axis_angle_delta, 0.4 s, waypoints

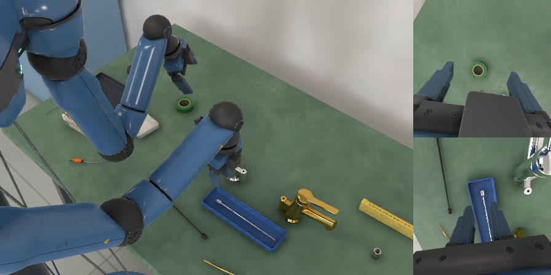R 393 268 128, -8 4 -100, 50 86 0, 29. L 250 590 182, 27 31 -91, 4 -95 -31, 94. Camera 516 -466 1072, -14 67 -73, 98 18 -3

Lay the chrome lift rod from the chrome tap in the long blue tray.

done
